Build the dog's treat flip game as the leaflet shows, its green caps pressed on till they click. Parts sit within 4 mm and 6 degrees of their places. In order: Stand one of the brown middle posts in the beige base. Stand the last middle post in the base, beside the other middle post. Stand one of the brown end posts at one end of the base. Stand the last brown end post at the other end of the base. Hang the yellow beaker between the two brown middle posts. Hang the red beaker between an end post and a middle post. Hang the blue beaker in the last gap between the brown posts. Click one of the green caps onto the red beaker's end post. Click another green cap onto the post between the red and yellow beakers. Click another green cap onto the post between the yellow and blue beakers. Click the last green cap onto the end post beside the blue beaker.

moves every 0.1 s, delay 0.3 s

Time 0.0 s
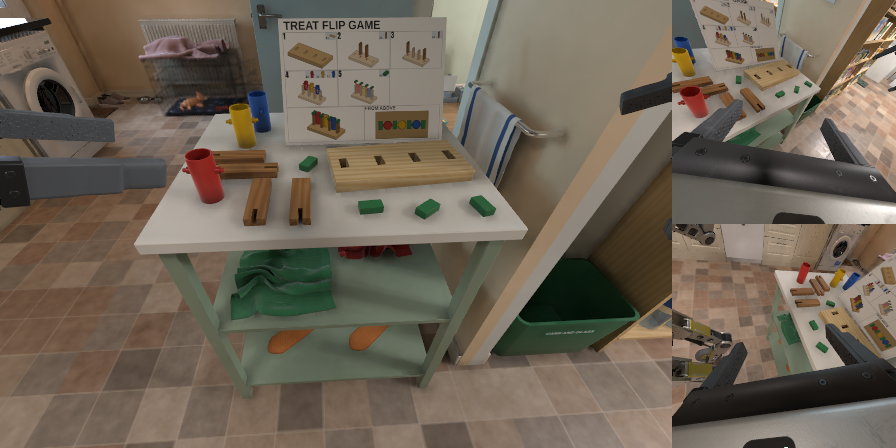C542 R562530303421552532510459591110e622563250 L457530308565538566572496431110e387570253

hold
B504500498
B514500493
B528500486
B541499479
B551499473
B558498469
B562498468
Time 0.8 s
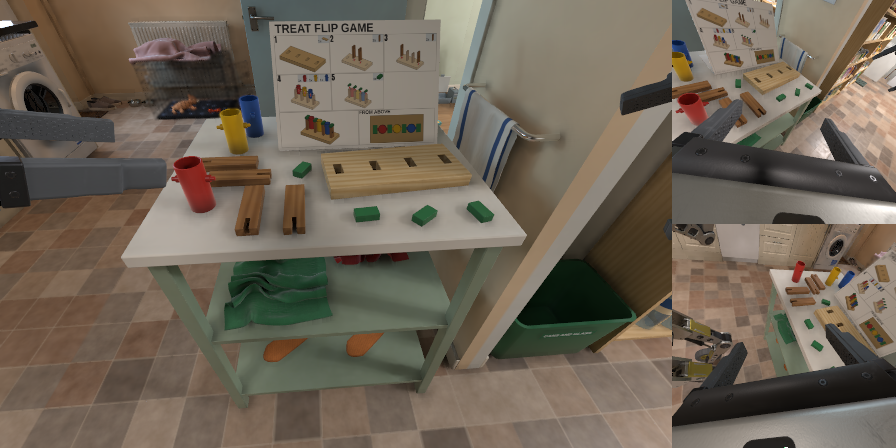C542 R562530303421552533510459590110e621563249 L457530308565538566572496431110e387570250

L501500501 B562498468
B558499470
B551499473
B541499478
B529499484
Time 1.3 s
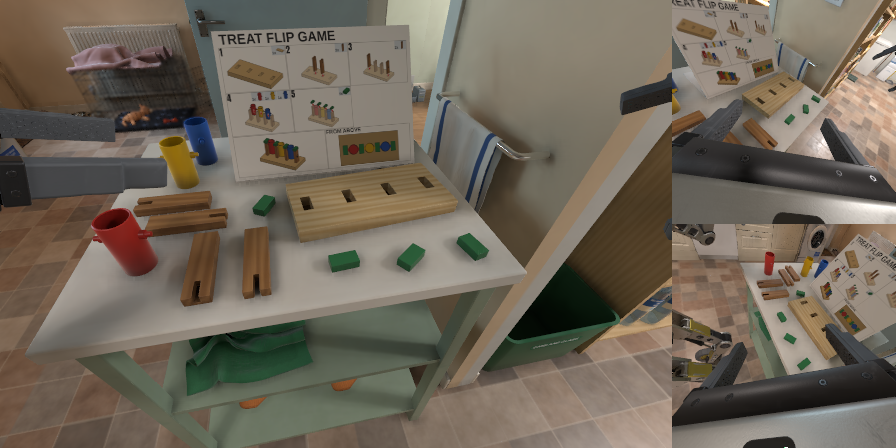C542 R562530303421552532510459591110e621563248 L457530308565538566572496431110e387570248

B515499492
L499499498
hold
hold
hold
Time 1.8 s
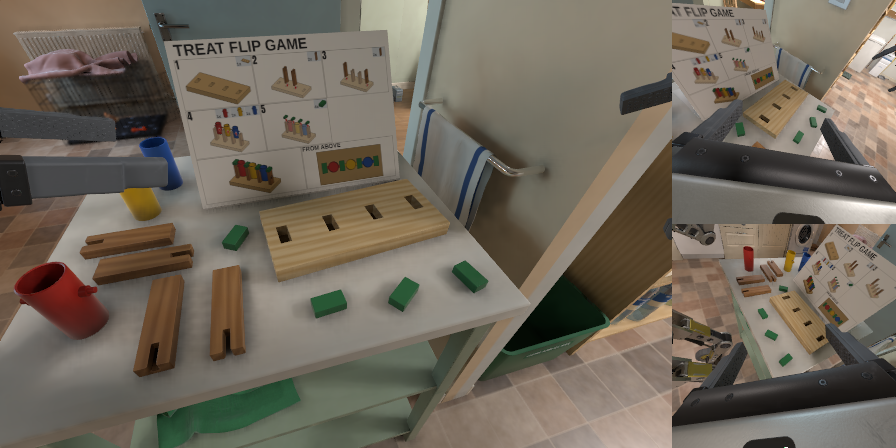C542 R562530303421552532510459591110e621563249 L457530308565538566572496431110e387570253

hold
hold
L501498498496501501500
L504495496491502503490
L507492494484503505500
L510490491479504507484e503458540
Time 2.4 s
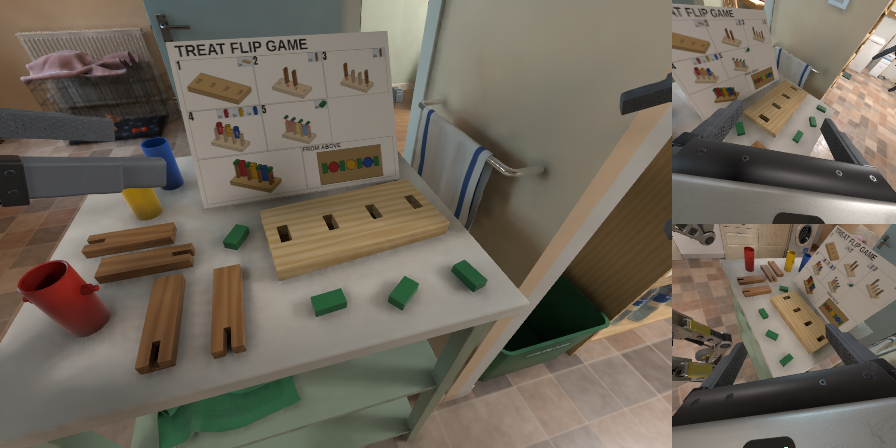C542 R562530303421552532510459591110e622563250 L457530308565538566572496431110e387570253

L514492489475502510500e514454548
L520497489473500514487e520448547
L523506491475495517500e516445534
L523518494478489518489e513447522
L519532500484483517500e511456512
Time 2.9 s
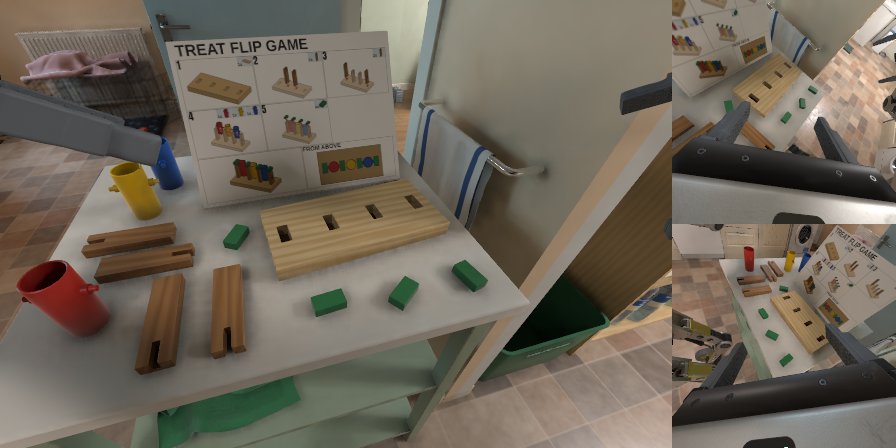C542 R561530303421552532510459591110e622563250 L462527304562563547570481432090e387551270

L515544506491478516496e509467508
L506552511497475513500e510484507
L498555514502474510500e507503507
L490557516505473507500
L484557518507472505500
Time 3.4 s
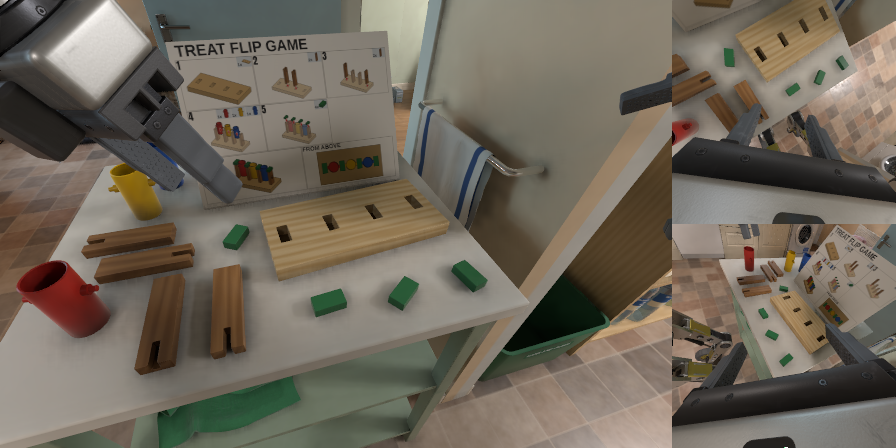C542 R561530303421552532510459591110e621563250 L472539303529591530590485459062e395526281

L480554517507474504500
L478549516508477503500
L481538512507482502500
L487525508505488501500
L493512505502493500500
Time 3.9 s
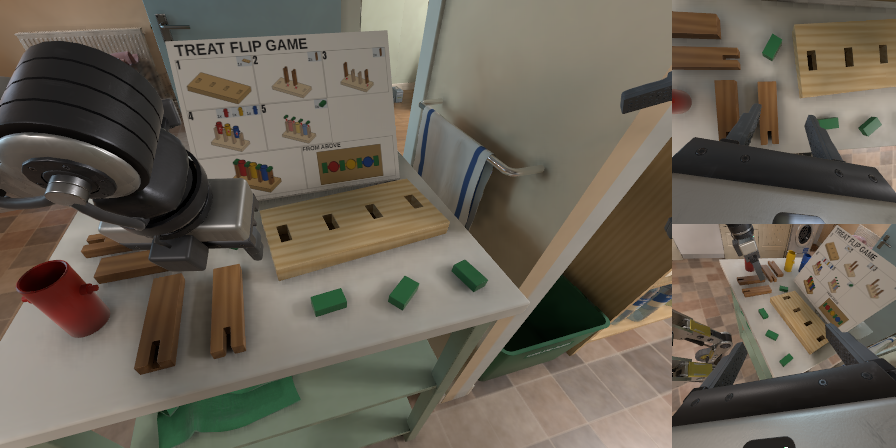C542 R562530303421552532510459591110e622563250 L466569311497590543600500507062e397534284

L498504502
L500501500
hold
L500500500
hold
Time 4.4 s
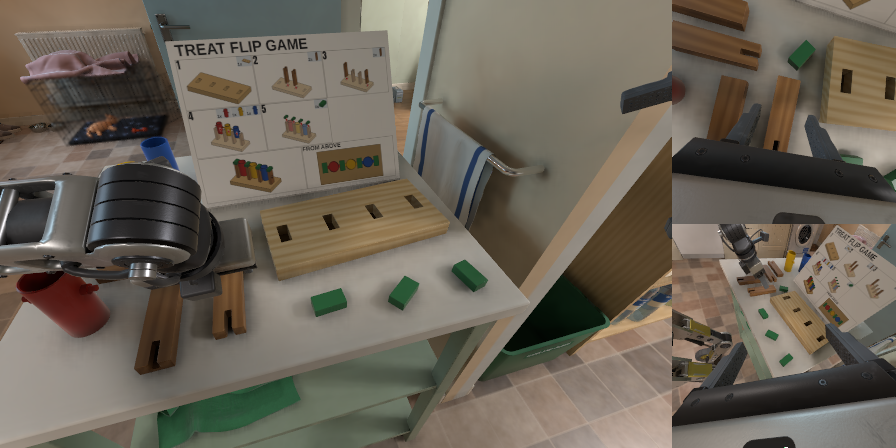C542 R562530303421552532510459591110e622563250 L460581315486587548596500527062e396540282

hold
L500499502
L500499504500501499500
L500499507
L499500509
L498500509
L498501507501499501500
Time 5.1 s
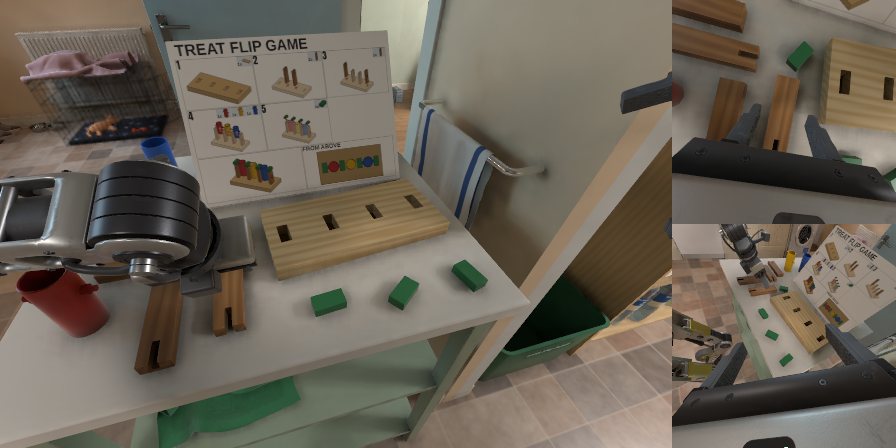C542 R562530303421552532510459591110e622563250 L460581316488587548597499526062e396540282

L498501504
hold
hold
hold
hold
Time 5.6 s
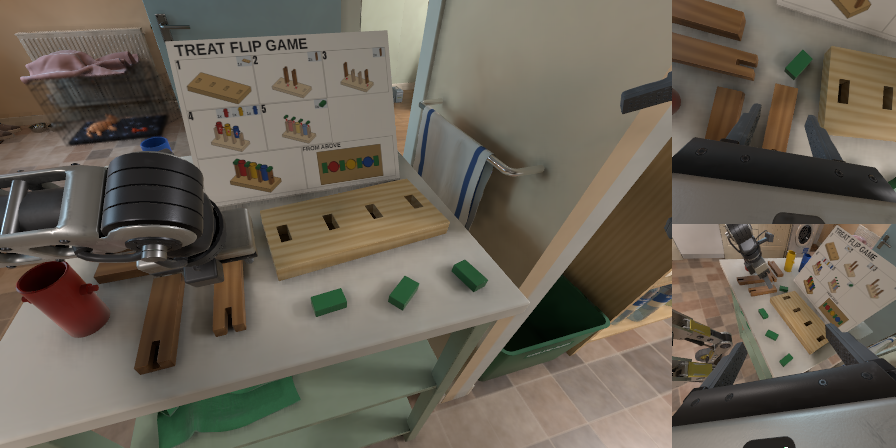C542 R562530303421552532510459591110e622563250 L459581320486587548596500527062e396540282

L500507502
L499514504
L498520505
L498522506
L499518505500501500500
L499512503
L499505502
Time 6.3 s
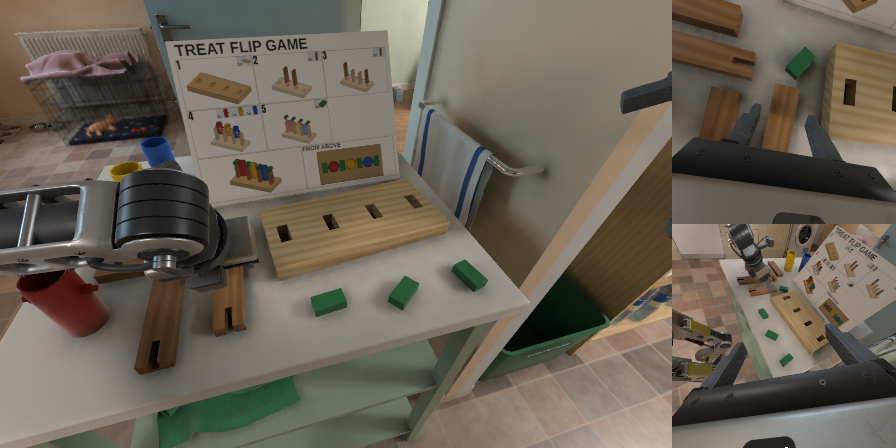C542 R562530303421552532510459591110e622563250 L459587321486587548596500527062e396543281

hold
hold
L500500500500500500466
hold
hold
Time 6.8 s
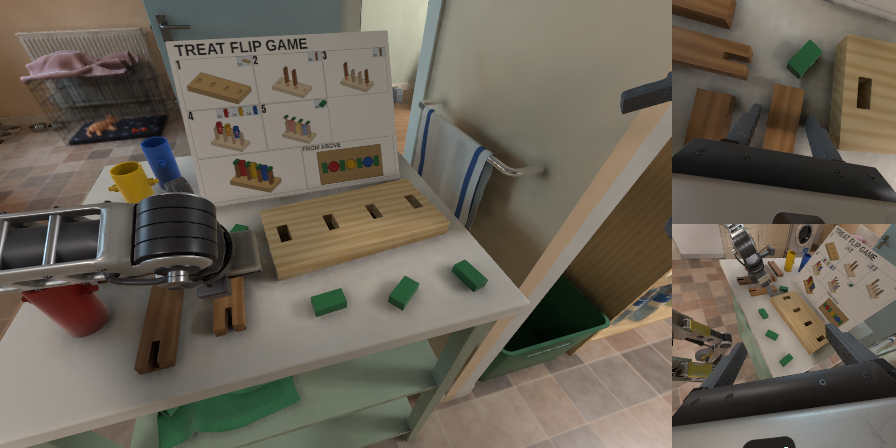C542 R562530303421552532510459591110e622563250 L458592323487587548596500526062e395546280

hold
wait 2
R500503503497502502496 L500497500
R500507506494504504486 L500493500
R499513512489507507500 L501485503500498498500e500490502
R495517518484510509487 L502479506499495494500
